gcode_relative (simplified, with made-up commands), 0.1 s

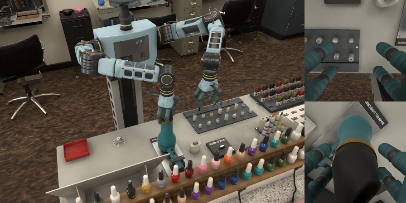R 515 -7 213, 0 0 -100, -67 74 0, 58, tips 19 -37 131, 19 37 131, -19 38 131, -19 -38 131. L 520 205 226, 0 0 -100, -10 -100 0, 52, tips 19 34 131, 19 -34 131, -19 -34 131, -19 34 131. Base. Camera 1233 -399 929, -72 33 -61, 44 90 -4

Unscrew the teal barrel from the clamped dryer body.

T1 G91 G1 X0.0 Y-0.1 Z-4.6 A-0.1 B0.0 C-5.3 S58.0
T2 G91 G1 X0.0 Y0.0 Z0.0 A0.0 B0.0 C0.0 S51.6
